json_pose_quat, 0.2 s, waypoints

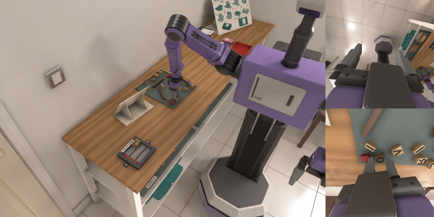R 65 -524 48, 0 0 -100, -98 -18 0, 31. L 573 192 469, 0 0 -100, 0 -100 0, 94. Base. Camera 1018 36 1033, -58 -40 -71, -57 82 0
{"right": {"position": [0.065, -0.524, 0.048], "rotation": [0.000, -0.769, 0.639, 0.000], "gripper": 0.031}, "left": {"position": [0.573, 0.192, 0.469], "rotation": [0.000, 1.000, 0.000, 0.000], "gripper": 0.094}, "base": [0.000, 0.000, 0.000]}

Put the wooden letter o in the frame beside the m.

{"right": {"position": [0.065, -0.524, 0.034]}, "left": {"position": [0.573, 0.191, 0.469]}}
